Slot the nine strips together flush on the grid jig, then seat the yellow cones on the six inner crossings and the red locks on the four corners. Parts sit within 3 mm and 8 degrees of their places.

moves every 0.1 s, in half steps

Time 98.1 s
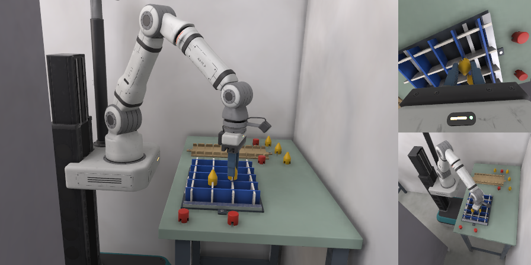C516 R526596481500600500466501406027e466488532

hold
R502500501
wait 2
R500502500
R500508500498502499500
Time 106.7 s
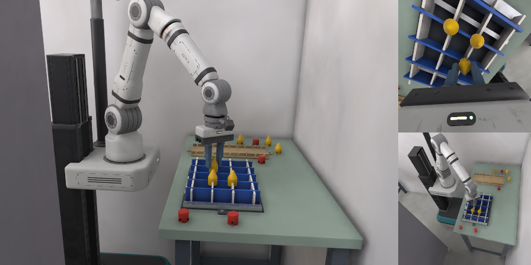C516 R512596496500600500412500453027e455481542

hold
R500500500
R500502500498500499500
R498506499498502496500
R499510497498502496500
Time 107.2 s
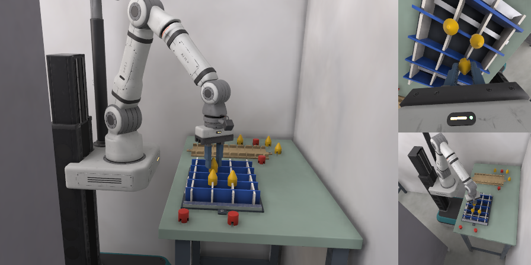C516 R512597496501600499412501453027e455481543

R499514497
R500518500498500499500
R500518500
R500514500
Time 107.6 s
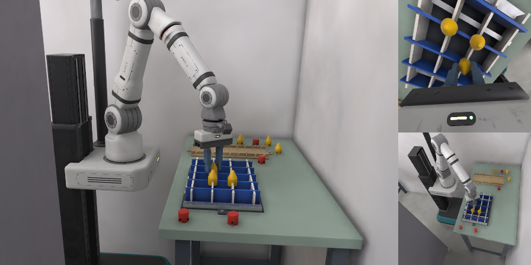C516 R512600496502600498411501454027e456481542

hold
hold
R500502500500500500517
hold
